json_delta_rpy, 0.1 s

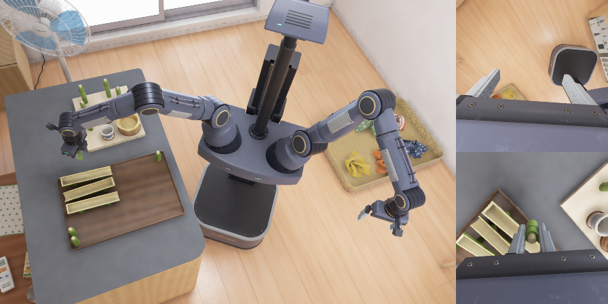R 343 -669 138, 0 -10 -99, -100 -1 0, 21. L 306 497 275, 0 0 -100, 0 -100 0, 110. Camera 938 -37 1509, -51 -4 -86, -27 95 12

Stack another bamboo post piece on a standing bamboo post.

{"right": {"position": {"x": -22.1, "y": -10.4, "z": 0.9}, "rotation": {"roll": 0.0, "pitch": 0.0, "yaw": -2.4}, "grip": 0.00}}
